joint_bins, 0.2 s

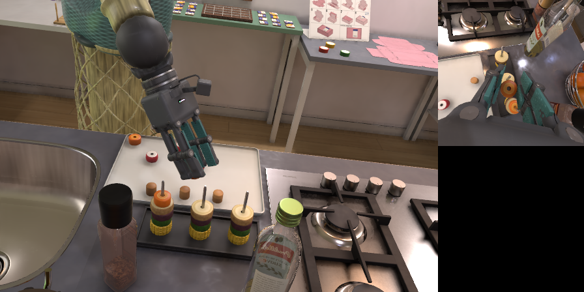R joints 127 8 10 79 15 -20 133, 1000 -159 179, 49 28 -82, 51 -86 1, 33. Torso joints 719. Base. Camera 1476 -419 592, -70 44 -56, 46 88 11

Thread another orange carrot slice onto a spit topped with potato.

126 127 128 125 128 126 129 71 128 128 128 128
